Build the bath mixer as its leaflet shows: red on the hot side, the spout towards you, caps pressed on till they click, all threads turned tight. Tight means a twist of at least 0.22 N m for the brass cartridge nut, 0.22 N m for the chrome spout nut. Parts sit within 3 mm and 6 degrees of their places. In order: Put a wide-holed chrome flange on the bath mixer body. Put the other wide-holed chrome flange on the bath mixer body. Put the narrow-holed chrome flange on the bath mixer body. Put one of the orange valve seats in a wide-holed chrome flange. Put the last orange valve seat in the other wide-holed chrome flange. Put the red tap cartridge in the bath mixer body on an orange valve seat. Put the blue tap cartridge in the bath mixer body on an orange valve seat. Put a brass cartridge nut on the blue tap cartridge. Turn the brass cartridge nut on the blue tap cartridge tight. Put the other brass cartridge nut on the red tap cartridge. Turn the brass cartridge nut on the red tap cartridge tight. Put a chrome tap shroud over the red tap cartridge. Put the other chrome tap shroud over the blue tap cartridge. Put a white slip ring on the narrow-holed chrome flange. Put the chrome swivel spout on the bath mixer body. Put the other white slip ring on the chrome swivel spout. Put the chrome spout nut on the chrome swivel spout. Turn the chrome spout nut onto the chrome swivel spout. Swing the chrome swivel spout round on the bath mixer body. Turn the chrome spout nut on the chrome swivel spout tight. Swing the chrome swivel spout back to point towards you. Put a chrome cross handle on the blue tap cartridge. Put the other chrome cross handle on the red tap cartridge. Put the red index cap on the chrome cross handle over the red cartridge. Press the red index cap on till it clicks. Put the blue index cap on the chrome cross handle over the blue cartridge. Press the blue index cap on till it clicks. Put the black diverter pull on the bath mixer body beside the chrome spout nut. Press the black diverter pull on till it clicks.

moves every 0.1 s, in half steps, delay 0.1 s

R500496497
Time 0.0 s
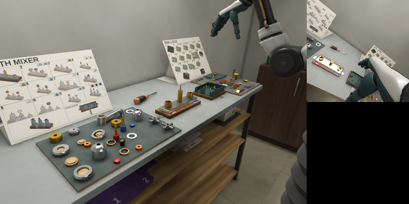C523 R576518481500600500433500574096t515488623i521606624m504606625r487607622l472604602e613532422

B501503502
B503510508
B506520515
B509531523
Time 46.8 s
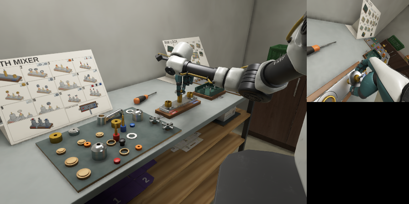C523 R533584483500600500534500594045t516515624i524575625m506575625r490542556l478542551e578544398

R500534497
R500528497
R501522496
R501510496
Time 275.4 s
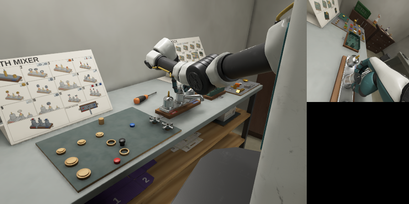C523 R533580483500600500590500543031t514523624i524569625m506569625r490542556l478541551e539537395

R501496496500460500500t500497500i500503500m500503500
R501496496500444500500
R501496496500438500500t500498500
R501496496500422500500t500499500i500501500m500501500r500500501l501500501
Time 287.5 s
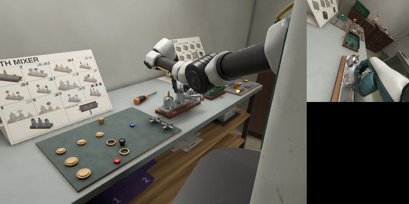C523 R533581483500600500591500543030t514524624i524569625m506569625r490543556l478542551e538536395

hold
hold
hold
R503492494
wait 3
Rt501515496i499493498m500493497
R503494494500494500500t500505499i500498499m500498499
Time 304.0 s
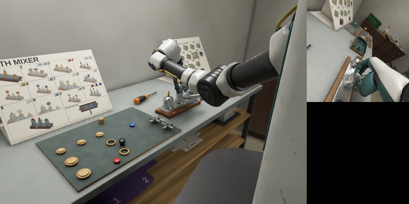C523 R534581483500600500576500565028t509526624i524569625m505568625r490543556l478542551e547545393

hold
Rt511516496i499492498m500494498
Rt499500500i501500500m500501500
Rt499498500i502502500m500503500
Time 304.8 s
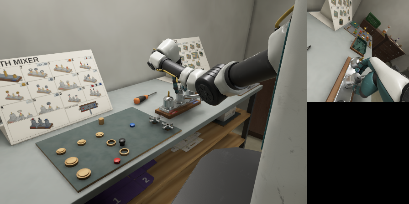C523 R533581484500600500577500564040t510519624i524575625m506574625r490542557l478541552e546544393

Ri500498500m501500500r500499503l501499506
Rt502502500r500501505l501499504
hold
Rm500499500l500500502
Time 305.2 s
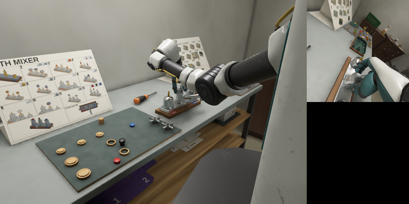C523 R533581483500600500577500563040t514519624i524574625m507575625r490541563l479539558e546544393

Rr500500502l500500501
hold
Rr500499501
Rr500499501
R501496496
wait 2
R503474497
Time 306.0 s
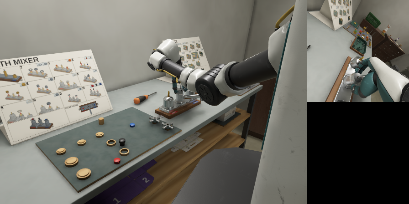C523 R533581483500600500577500563040t515520624i524574625m507575625r490540566l479539559e546544393

R504450496t500498500i500502500m500502500
R513434493500494500500
R523434489500484500500
R537458486500474500500i500501500
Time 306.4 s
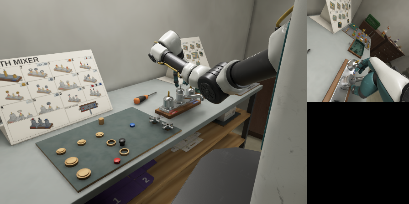C523 R535571483500600500575500566043t514518624i524576625m507576625r490540566l479539559e548543394

R548484483500468500500
R552506481500464500500
R549516482500462500500
R541522482499466501500
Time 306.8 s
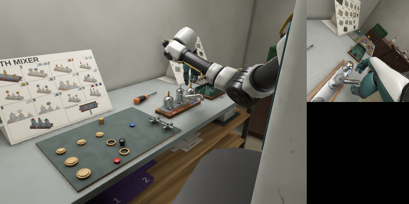C523 R545570480501600501557499582043t514518624i524576625m507576625r490540566l479539559e569546394

R531526483499472501500
R521530487499480501500
R516536490500488500500
R508540494
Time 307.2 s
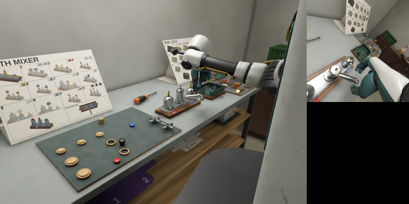C523 R551576477500600500541500591043t514518624i524576625m507576625r490540566l479539559e592539393

R504544499
R501536499
R500522497
R500510497
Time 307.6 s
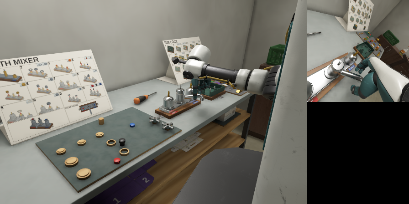C523 R552585477500600500540500592043t514518624i524576625m507576625r490540566l479539559e593542390

hold
hold
Rt501505500i500494500m500495500
Rt501512500i500488500m500489500
Rm500489500
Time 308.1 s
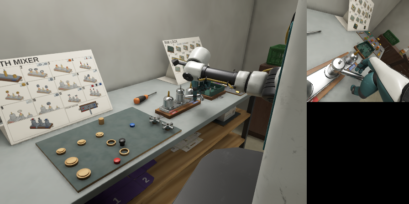C523 R552586477500600500540500592042t515518624i524575625m507576625r490540566l479539559e593544390

Rt500510500i500488500m500489500
Rt500506500i499500500m499500500
Rt500501499i499498499m499498499r500500499
Rt501507497i499495498m499495497r500500497l500500498
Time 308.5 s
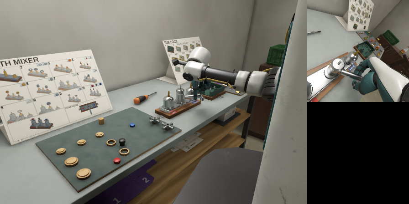C523 R552586477500600500540500591019t515531624i524564626m507566626r490540566l479539559e593544390

Rt502515494i499490497m500490496l501500497
Rt502516494i499490497m500490496r500500497
Rt501515495i498488496m500488496r500500497l501501498
Rr500500497l501500498
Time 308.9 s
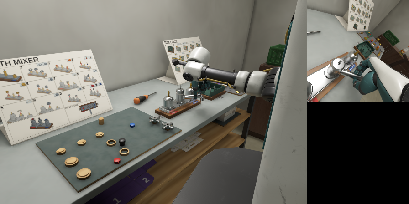C523 R552586477500600500540500592014t516535622i524564625m506565625r490540563l479539556e593544390

R497494492500508500500t501515495r500500497l500500498
R494494486500516500500r500500497l500500498
R491494477500526500500l500500498
R489496472500532500500
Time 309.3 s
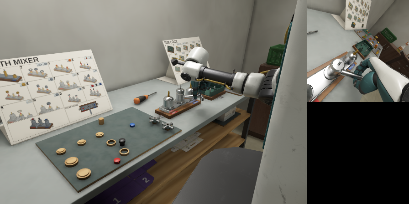C523 R551586476500600500547500588014t515537622i523564625m507566626r490540559l479540554e591545390

R487496470499536501500t502513495i498486496m499485494r500501498l500501498
R483496469499536501500t503511496m498483493
R482496468499534501500t502511495i498485496m498484494
R480496466497532500500r499501499l500501499
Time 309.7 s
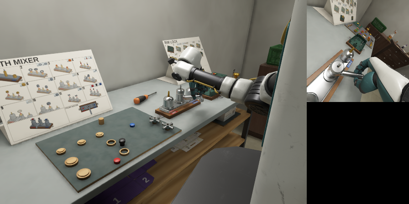C523 R549586473500600501568499574014t515541621i524567626m507572627r490541557l478541552e582551389

R482496468497528500500
R483498472497524500500t502508497r500502499
R486498475499518501500
R487498479499512501500
